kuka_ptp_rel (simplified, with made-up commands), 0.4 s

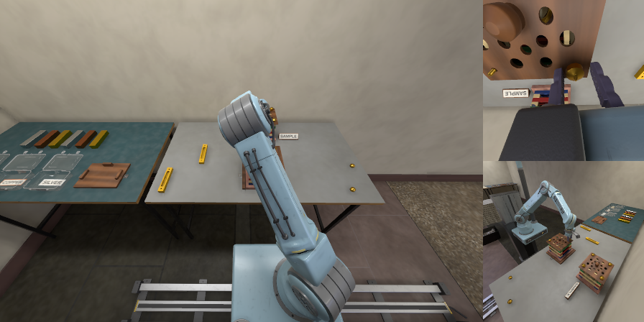R joints -39 46 -44 91 18 69 135, 604 117 161, -1 0 -100, -17 99 0, 37. Torso joints 508. Base. Camera 18 184 713, 66 0 -75, 0 -100 0

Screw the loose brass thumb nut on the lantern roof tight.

PTP_REL {A1 7.97, A2 -2.52, A3 14.32, A4 -3.14, A5 -10.74, A6 -3.10, A7 -38.86}
